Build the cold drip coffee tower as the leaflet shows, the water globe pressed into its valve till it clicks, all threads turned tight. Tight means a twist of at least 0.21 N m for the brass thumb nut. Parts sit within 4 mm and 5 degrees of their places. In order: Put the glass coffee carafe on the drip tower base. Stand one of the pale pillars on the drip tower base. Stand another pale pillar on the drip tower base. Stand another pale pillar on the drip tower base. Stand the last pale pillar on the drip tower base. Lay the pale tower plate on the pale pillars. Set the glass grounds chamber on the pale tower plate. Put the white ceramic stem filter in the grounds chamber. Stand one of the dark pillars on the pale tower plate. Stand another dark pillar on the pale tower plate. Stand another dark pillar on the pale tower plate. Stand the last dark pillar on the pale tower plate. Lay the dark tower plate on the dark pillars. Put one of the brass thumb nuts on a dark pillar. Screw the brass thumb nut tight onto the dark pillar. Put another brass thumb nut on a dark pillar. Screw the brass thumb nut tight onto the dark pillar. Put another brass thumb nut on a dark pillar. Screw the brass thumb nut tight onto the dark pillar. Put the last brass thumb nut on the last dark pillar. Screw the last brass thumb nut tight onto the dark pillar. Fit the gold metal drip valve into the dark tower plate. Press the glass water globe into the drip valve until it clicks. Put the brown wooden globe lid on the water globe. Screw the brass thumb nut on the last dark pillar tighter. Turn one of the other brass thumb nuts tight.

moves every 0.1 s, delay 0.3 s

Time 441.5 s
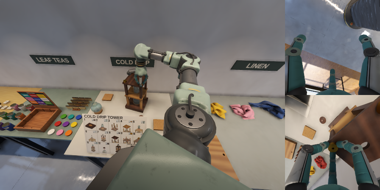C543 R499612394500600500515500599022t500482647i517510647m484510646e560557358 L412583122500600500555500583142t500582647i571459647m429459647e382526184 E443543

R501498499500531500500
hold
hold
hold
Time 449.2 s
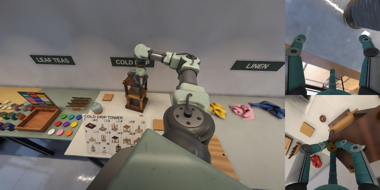C543 R499612394500600501500499600021t500480646i516507646m486510645e560558358 L412584122500600500555500583142t500582647i571459647m429459647e382526184 E443543

hold
hold
R502501498500525500500t501512495i482494492m511491494
R502501498500545500500
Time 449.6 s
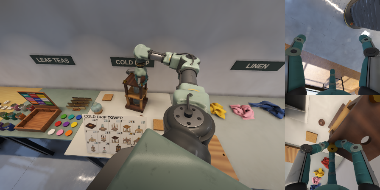C543 R499613394500600501524499597021t500481646i517506645m483507645e560558358 L412584122500600500555500583142t500582647i571459647m429459647e382526184 E443543

R502501498500544500500t501511495
R502501498500528500500t501511495i482497492m510487493
Rt501510495i480501492m509485493
Rt501510495i480502492m508483493
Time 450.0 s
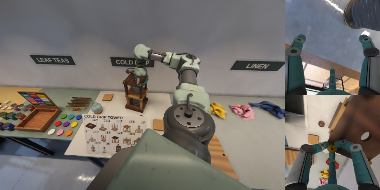C543 R499613394500600501543499590021t500481645i517504645m484509646e560558358 L412584122500600500555500583142t500582647i571459647m429459647e382526184 E443543

Rt502510495i479503492
Rt502510495i479503492
Rt502510496i479504492m508483493
R502500499t502510496i479504492m508483493
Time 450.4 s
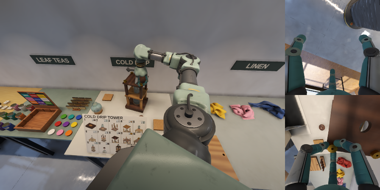C543 R499613394500600501563499578021t500482645i518502645m485511646e560557358 L412584122500600500555500583142t500582647i571459647m429459647e382526184 E443543

R502500499499507500500t502510496i478504492
R502500499499526500500t502510495m509482492
R502501499500542500500t502510495i478505491
R502501499500539500500t502510495
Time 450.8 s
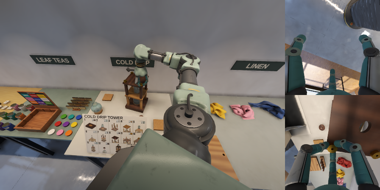C543 R499613394500600501563499578021t500482645i517503645m484511646e560557358 L412584122500600500555500583142t500582647i571459647m429459647e382526184 E443543

Rt502510496
R502500498t502510496i479505492
Rt502510496
Rt502510495
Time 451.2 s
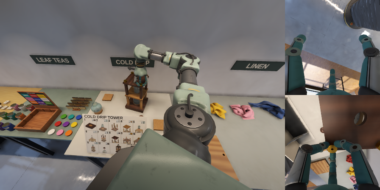C543 R499613394500600500584500554021t500482645i516503645m483511646e560557358 L412584122500600500555500583142t500582647i571459647m429459647e382526184 E443543

Rt502509496i480504493m511482492
R502499498t501504498i492499497m506493497
R502498498500500500500t500499500i500501500m499500500
R502497498t500498500i501501500m498500500
R502497499500499500500t500497500i501503500m496501500
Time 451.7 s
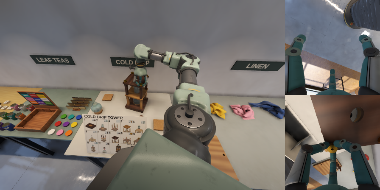C543 R499613394500600500588500547021t500482645i517502645m484512646e560557357 L412583122500600500555500583142t500582647i571459647m429459647e382526183 E443543

R502497499500485500500t500496500i501504500m496501500
R502498499500464500500t500497500
R501498499500445500500m499500500
R501499499501434500500i500502499e498499501 Le500501504
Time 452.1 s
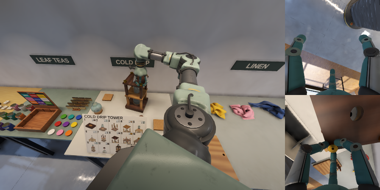C543 R499612393500600500588500547026t500480646i520502645m482514646e560557357 L412583122500600500555500583142t500582647i571459647m429459647e382526183 E443543

R500498499501430500500
R500498498500429500500t500499501i499503500m499498500
R500498498500443500500t500503501i496504501m502496500
R501499498500464500500i500506502
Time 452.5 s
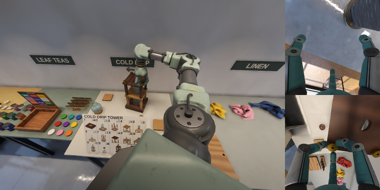C543 R499612394500600500555500583031t500477646i521506645m480514646e560557357 L412583122500600500555500583142t500582647i571459647m429459647e382526184 E443543

Rt500504500i501504501
Rt500505500m503498500
Rt500505500m503498500
Rt500500501m503498500
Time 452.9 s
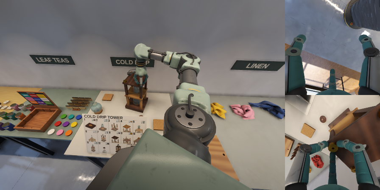C543 R499612393500600500492500600028t500479647i520510646m481511646e560557357 L412583122500600500555500583142t500582647i571459647m429459647e382525184 E443543

Rt500501500i499499500m501500500
Rt500507497i492495497m507496497
Rt500512494i486492494m512493493
Rt500507496i493496497m507495496
Rt500508496i493496497m508495496
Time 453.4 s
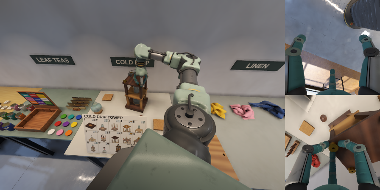C543 R499612394500600501487499599026t500481647i522512647m483510647e560557357 L412583122500600500555500583142t500582647i571459647m429459647e382525184 E443543

R500498499500501500500t500509496i491495496m510493495
R500498499500512500500t500510496
R500499499500528500500i490495496
R500499499500543500500
R500499499500552500500t500510495i488496495m511491494
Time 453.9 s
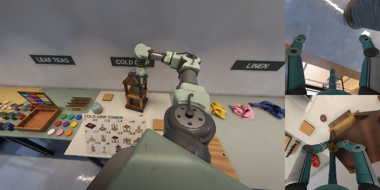C543 R499612393500600500488500599022t500483646i519510646m484510646e560557357 L412583122500600500555500583142t500582647i571459647m429459647e382526184 E443543

R501499499500545500500t500511495i485497494m511488493
R501499499500529500500t500513494i482498493m511484492
Ri481497492m511485491
Rt500512494i480498492m512489492
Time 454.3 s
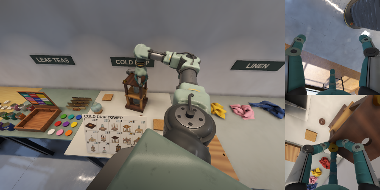C543 R499612393500600500526500597022t500483646i521507646m486513646e560557358 L412583122500600500555500583142t500582647i571459647m429459647e382525184 E443543

hold
hold
R501498500500499500500t500508496i485498495m508493495
R501498500500498500500t500502499i495500499m502498499
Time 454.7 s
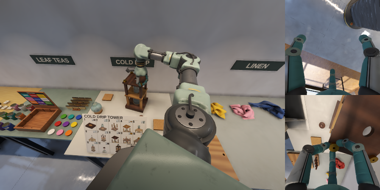C543 R499612393500600500549500587020t500484646i521507646m486508645e560557358 L412583122500600500555500583142t500582647i571459647m429459647e382526184 E443543

Rt500499500i501500500m499500500
R501498500501494500500t500498500i502501500m498501500
R501498500501476500500t500497500i503502500m497501500
R500498499500455500500t500496500i503503500m496502500
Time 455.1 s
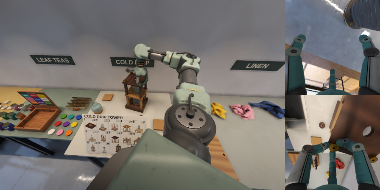C543 R499612393500600500548500588022t500483646i522507646m485509645e560557358 L412583122500600500555500583142t500582647i571459647m429459647e382526184 E443543

R500499499500440500500t500494499i501504500m496503500
R500499499500432500500t500494500i498503500m496503501
R501499499500430500500t500496500
R501498498500432500500t500503501i496500500m502499501
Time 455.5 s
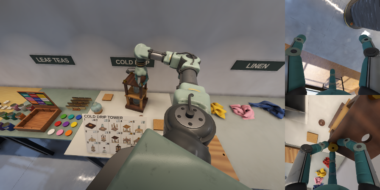C543 R499612394500600500520500598030t500479646i525509646m482510645e560557357 L412583122500600500555500583142t500582647i571459647m429459647e382526184 E443543

R501498498500451500500i496499500
R501498498500472500500t500504500i496499500m504498500
Rt500505500i496498500m504497500
Rt500505500i496498500m500499500
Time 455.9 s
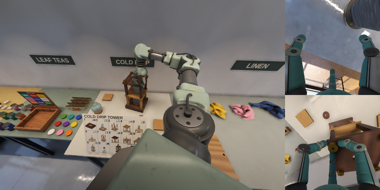C543 R499612394500600500447500585032t500476647i522512646m480512647e560558357 L412583122500600500555500583142t500582647i571459647m429459647e382525184 E443543

Rt500505500i500501500
Ri501501500
Rt500505497i493496497m509495496
Rt500509495i486492493m516491492
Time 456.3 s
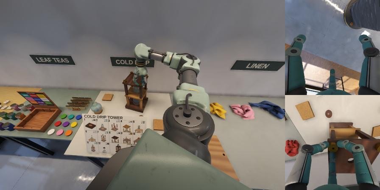C543 R499612393500600500434500575025t500482647i519511647m481510647e560558357 L412583122500600500555500583142t500582647i571459647m429459647e382525184 E443543

hold
Ri487493494m514492493
hold
R500498499500504500500m514493494
R500499499500518500500
R500499499500535500500
R500499498500548500500
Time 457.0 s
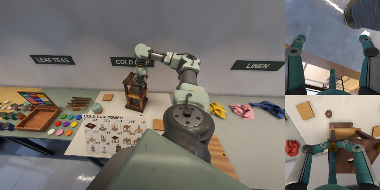C543 R499612393500600500434500575022t500483646i518510646m483509646e560558357 L412583122500600500555500583142t500582647i571459647m429459647e382525184 E443543

R500499498500551500500
R500499499500538500500t500510495i482497493m511490493
R500499499501522500500t500511495i479499492m511488493
Rt500513494i476500491m512485492
